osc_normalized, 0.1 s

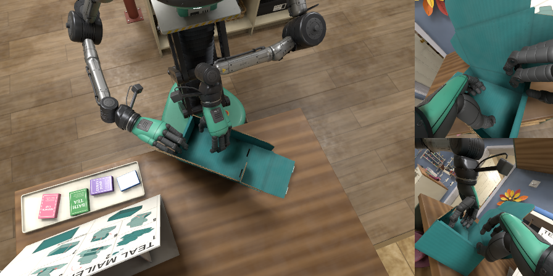R 429 -198 904, 45 48 -75, 52 54 66, 29, tips 16 31 122, 20 66 124, 4 86 125, -13 75 121, -27 77 109. L 436 -103 876, 4 -21 -98, -98 -20 1, 64, tips 15 -7 125, 21 -86 125, 4 -86 126, -13 -87 121, -27 -88 110. Base. Camera 700 -198 1598, -35 12 -93, 32 95 1

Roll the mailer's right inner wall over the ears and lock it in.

[-0.006, 0.001, 0.003, 0.000, 0.000, 0.000, 0.09, -0.001, -0.057, 0.009, 0.000, 0.033, 0.002, -0.002, -0.016, 0.000, 0.000, 0.007, 0.001, 0.000, 0.009, 0.000, 0.005, 0.000, 0.015, 0.000, 0.000, 0.000, -0.33, 0.000, 0.000, 0.000, 0.000, 0.000, 0.000, 0.000, 0.000, 0.000, 0.000, 0.000, 0.000, 0.000, 0.000, 0.000, 0.000, 0.000, 0.000]
